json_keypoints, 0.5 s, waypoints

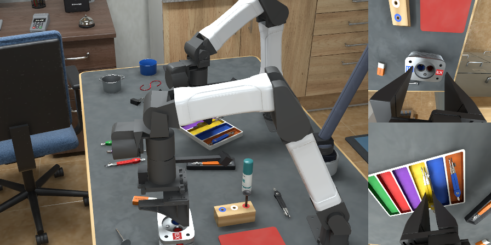R 289 -221 43, 1 0 -100, -52 85 0, 13. L 399 297 121, -1 3 -100, 1 100 3, 75. Camera 451 1118 815, -6 -86 -50, -100 7 -1
{"right": {"points": [287.8, -221.0, 162.7, 297.3, -234.5, 42.7, 280.4, -206.7, 42.6]}, "left": {"points": [400.8, 294.0, 241.3, 399.6, 344.8, 122.7, 398.5, 249.9, 120.0]}}

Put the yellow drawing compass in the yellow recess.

{"right": {"points": [293.6, -231.0, 159.3, 300.2, -240.5, 39.4, 287.9, -221.7, 39.3]}}
